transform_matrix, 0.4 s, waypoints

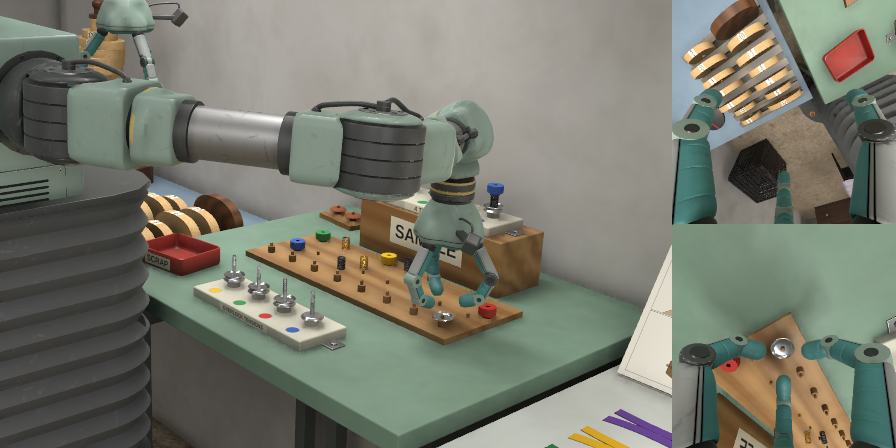R 495 -412 46, -1 0 -100, -50 87 1, 43, tips 0 -30 133, 26 15 133, -26 14 133. L 383 230 260, 0 0 -100, 0 -100 0, 142, tips 0 82 147, 71 -41 147, -71 -41 147. Base. Camera -494 -1268 559, 64 70 -30, 75 -66 4
right matrix: -0.866 -0.500 -0.006 0.495 -0.500 0.866 0.004 -0.412 0.004 0.006 -1.000 0.046; gripper: 0.043; thumb: 0.000 -0.030 0.133; index: 0.026 0.015 0.133; middle: -0.026 0.014 0.133
left matrix: 1.000 0.001 -0.003 0.383 0.001 -1.000 0.002 0.230 -0.003 -0.002 -1.000 0.260; gripper: 0.142; thumb: 0.000 0.082 0.147; index: 0.071 -0.041 0.147; middle: -0.071 -0.041 0.147
base: 0.000 0.000 0.000

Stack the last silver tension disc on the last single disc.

right matrix: -0.866 -0.500 0.000 0.497 -0.500 0.866 -0.002 -0.412 0.000 -0.002 -1.000 0.021; thumb: 0.000 -0.029 0.133
left matrix: 1.000 0.002 -0.002 0.382 0.002 -1.000 0.000 0.230 -0.002 0.000 -1.000 0.260
